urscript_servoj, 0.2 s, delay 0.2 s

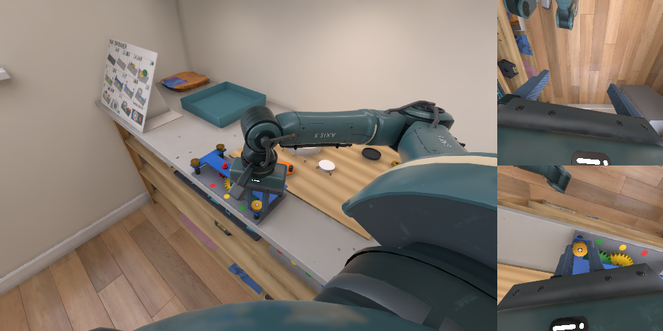R joints 66 66 -69 133 -98 95 -66, 331 -244 60, 0 0 -100, 76 65 0, 25. L joints 111 76 -97 139 -77 95 -117, 289 269 150, 0 0 -100, 0 100 0, 110. Torso joints 342. Base. Head -36 42. Camera 97 -49 457, 60 -44 -67, -59 -81 0
servoj([1.1469, 1.1532, -1.2105, 2.3133, -1.7188, 1.6609, -1.1496]) # right
rq_move(197) # right
servoj([1.9331, 1.3352, -1.6890, 2.4290, -1.3382, 1.6599, -2.0423]) # left
rq_move(0) # left
set_torso([0.342])
set_base([0.000, 0.000, 0.0000])
set_head([-0.6288, 0.7299])

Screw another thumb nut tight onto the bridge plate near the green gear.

servoj([1.1221, 1.1469, -1.1864, 2.3111, -1.7256, 1.6726, -0.2372]) # right
rq_move(223) # right
servoj([1.9311, 1.3356, -1.6907, 2.4297, -1.3413, 1.6578, -2.0424]) # left
set_torso([0.343])
